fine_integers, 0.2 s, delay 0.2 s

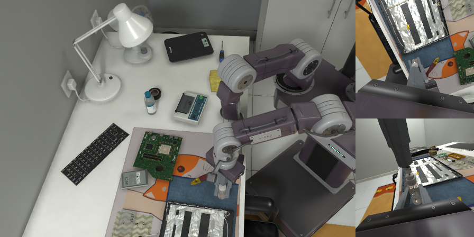R 506 -66 41, 72 59 -37, 64 -77 1, 28. L 500 -69 135, 0 0 -100, 14 -99 0, 0. Camera 810 236 1109, -29 -50 -82, -80 59 -8
50594,-6553,4137,-21874,-7948,-14866,2758,49984,-6931,13513,-31322,-2165,-35,0

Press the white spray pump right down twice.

50575,-6515,4077,-21911,-7961,-14805,2169,50003,-6875,13162,-31323,-2167,-16,0
